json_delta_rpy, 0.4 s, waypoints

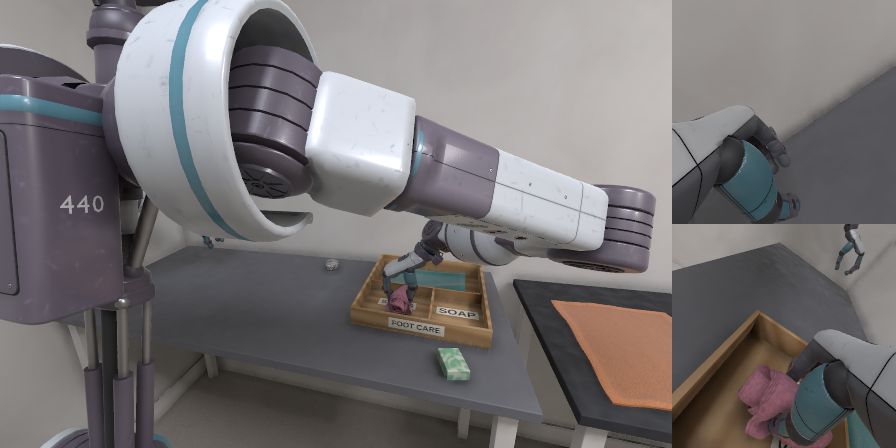R 596 -277 36, 0 0 -100, 5 100 0, 14, tips 22 32 154, 30 69 155, 5 65 156. L 705 486 138, 14 0 -99, -99 4 -14, 38, tips 22 -29 153, 30 -87 155, 6 -87 154. Base. Camera -280 -379 558, 91 31 -29, 31 -95 -4

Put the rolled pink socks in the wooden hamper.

{"right": {"position": {"x": 0.5, "y": 0.3, "z": -1.3}, "rotation": {"roll": -0.1, "pitch": 0.1, "yaw": -0.3}, "grip": 0.77, "thumb": {"thumb_x": -1.4, "thumb_y": -31.9, "thumb_z": -1.3}, "index": {"index_x": 0.1, "index_y": 46.2, "index_z": -0.9}, "middle": {"middle_x": 1.3, "middle_y": 45.4, "middle_z": -1.0}}, "left": {"position": {"x": 31.8, "y": -85.1, "z": -2.7}, "rotation": {"roll": 0.8, "pitch": 1.3, "yaw": -16.0}, "grip": 0.57, "thumb": {"thumb_x": -0.1, "thumb_y": 15.7, "thumb_z": 0.0}, "index": {"index_x": 0.0, "index_y": -16.2, "index_z": 0.0}, "middle": {"middle_x": 0.0, "middle_y": -15.9, "middle_z": 0.0}}, "base": {"forward": -0.1, "left": 0.5, "turn_left": 0.0}}
